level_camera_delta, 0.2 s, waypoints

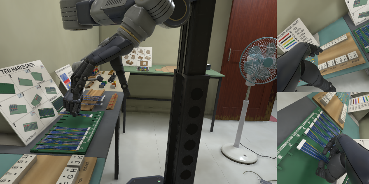R -275 373 823, -8 100 0, 1 0 -100, 8, tips 18 30 106, 18 62 108, 7 44 66, -10 41 60, -22 41 54. L -81 137 446, 0 100 0, 98 0 19, 96, tips 15 12 123, 21 -106 124, 4 -106 125, -13 -107 122, -28 -104 102. Base. Camera 411, 1 28 96, 100 -4 0

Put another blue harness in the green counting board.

R499513473499500501497t499502499i500496498m500500500r500499501l501500500 L500500500500500500500 B500500500
